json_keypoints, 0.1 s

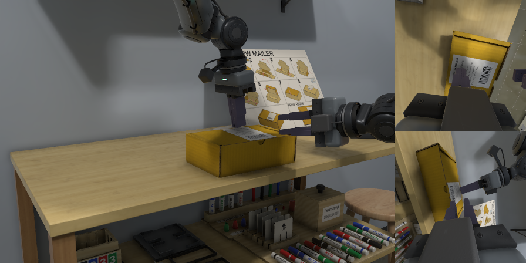R 237 -50 104, 95 26 -18, 19 0 98, 20. L 371 -27 92, 0 -17 -98, -100 0 0, 0. Base. Camera -326 535 254, 83 -52 -21, -54 -84 0
{"right": {"points": [123.4, -81.1, 125.9, 233.4, -50.2, 84.2, 241.0, -50.1, 123.6]}, "left": {"points": [370.7, -5.8, 209.7, 360.8, -26.6, 91.5, 381.0, -26.7, 91.5]}, "base": [0.0, 0.0, 0.000]}

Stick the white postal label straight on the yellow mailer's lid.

{"right": {"points": [101.8, -113.2, 141.2, 208.7, -82.4, 83.2, 222.6, -82.2, 155.1]}, "left": {"points": [340.8, -5.7, 215.5, 318.6, -26.9, 97.4, 363.1, -27.0, 97.4]}}
